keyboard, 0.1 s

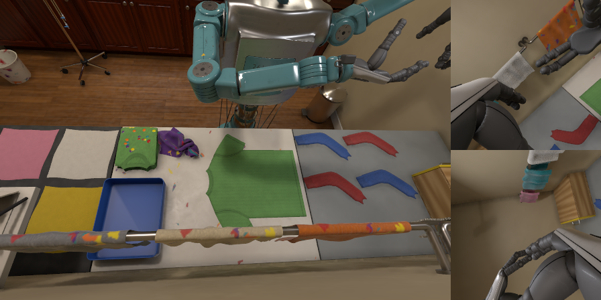R 459 271 428, 66 -63 41, 75 51 -43, 96, tips 15 -12 123, 21 106 124, 4 106 125. L 580 308 483, 0 100 0, -3 0 100, 96, tips 15 12 123, 21 -106 124, 4 -106 125. Base. Camera 905, 8 89 45, 100 -9 0

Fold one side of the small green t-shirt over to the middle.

R> a6 f5 s7 i14 q3 l5
